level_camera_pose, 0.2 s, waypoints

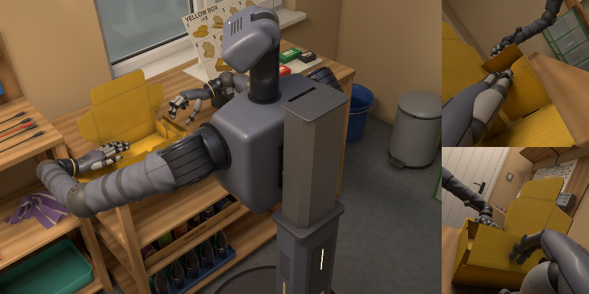R -210 988 1444, -51 74 -43, -77 -62 -16, 45, tips 15 17 124, 24 77 126, 6 77 125, -10 40 66, -22 39 59. L -436 1064 1252, 47 84 29, -62 54 -56, 28, tips 50 -105 74, 27 -143 97, 5 -153 102, -18 -145 98, -40 -123 85. Base. Camera 1064, -4 62 79, 100 6 0
R448747611449574457423438484045t500500500i500500500m500500500r500500500l500500500 L391766563547584529438554444028t500500500i500500500m500500500r500500500l500500500 B500500500

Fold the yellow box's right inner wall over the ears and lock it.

R444747609450575458430436470046i501501500l501501500 L391770562547584527438553442031t498503505l500502502
